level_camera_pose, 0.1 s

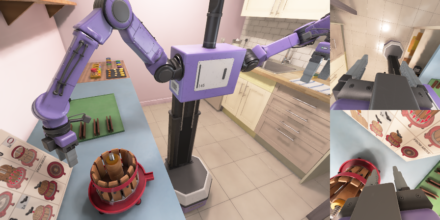R -334 444 338, -5 99 -10, -87 0 49, 44. L 574 201 537, 0 100 0, -94 0 -34, 94. Base. Camera 1468, 1 56 83, 100 -2 0
R416611335495599490413500549044 L644550384500600500406500466094 B500500500

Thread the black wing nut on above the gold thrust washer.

L644550385500600500406500466094 B443500500
